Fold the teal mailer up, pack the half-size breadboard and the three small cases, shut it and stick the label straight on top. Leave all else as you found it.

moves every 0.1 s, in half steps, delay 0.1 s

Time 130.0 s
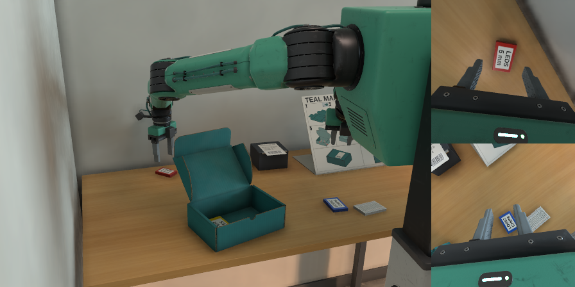C521 R597616550510584553598500481036e663549577 L453651609500600500552500586071e470560524

hold
hold
L504496497
hold
hold
L508542497
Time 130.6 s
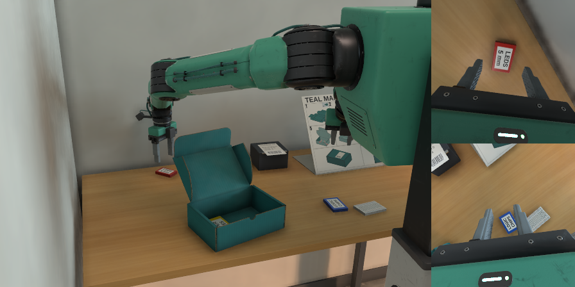C521 R597616551510585552598500481036e663549577 L453652610500600500552500586071e471561524

L513584494500502500500
L513580494
L506540497
L503514495
L503506495
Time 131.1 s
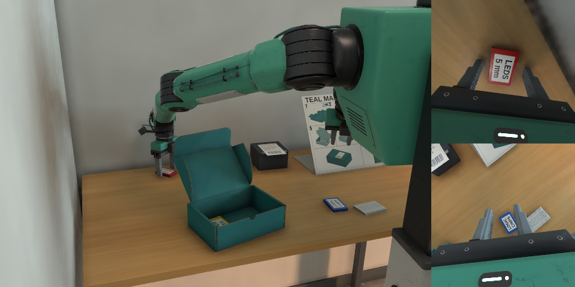C521 R597616551510585552598500481036e663549577 L454666609500600500552500585071e476569528

hold
hold
hold
L504496497500500500460
L504496497500500500460
L502496498500500502460
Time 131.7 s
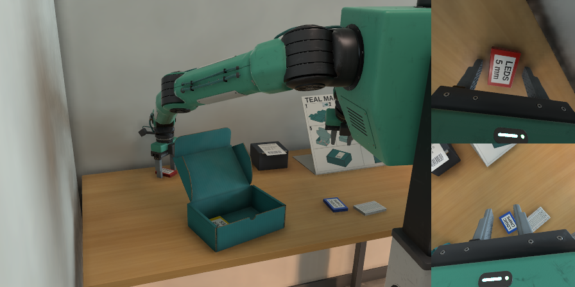C521 R597616551510585552598500481036e663549577 L454667609500600500552500585063e477570528

L502496498500500502460
L502498498500500500490
L502498498500500500490
L503490495500500500490
L503478495
